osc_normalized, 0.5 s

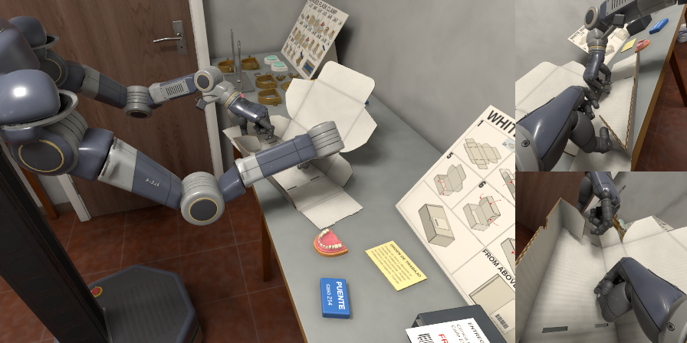R 629 -210 15, 10 16 -98, 34 92 19, 0, tips 21 44 80, 19 45 123, 6 44 74, -10 40 66, -22 39 60. L 565 -90 54, 17 -26 -95, -52 80 -31, 25, tips 16 -19 106, 16 -74 107, 6 -43 75, -10 -40 66, -22 -39 59. Base. Camera 163 -816 598, 37 69 -62, 87 -49 -3

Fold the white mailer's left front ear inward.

[0.000, 0.000, 0.000, 0.000, 0.000, 0.000, 1.00, 0.000, 0.000, 0.000, 0.003, -0.006, -0.001, 0.000, 0.000, 0.000, 0.000, 0.000, 0.000, 0.000, 0.000, 0.000, 0.050, 0.349, 0.003, -0.008, 0.009, 0.623, 0.50, 0.000, 0.000, 0.000, 0.000, 0.000, 0.000, 0.000, 0.000, 0.000, 0.000, 0.000, 0.000, 0.000, 0.000, 0.000, 0.000, 0.000, 0.000]
